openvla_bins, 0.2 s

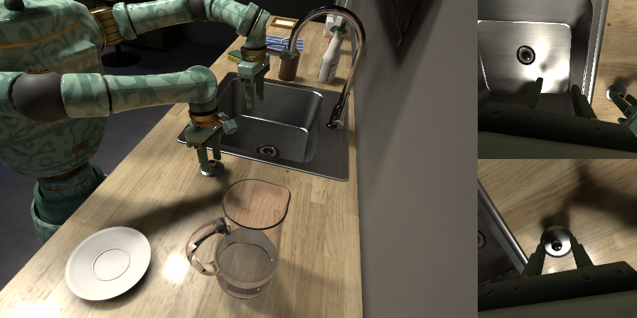R -72 6 762, 7 80 59, -47 55 -69, 46. L 48 -170 843, 6 80 60, -46 56 -69, 52. Camera 701, 7 -76 -65

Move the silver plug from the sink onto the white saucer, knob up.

128 128 128 128 128 128 15 128 128 128 128 128 128 121
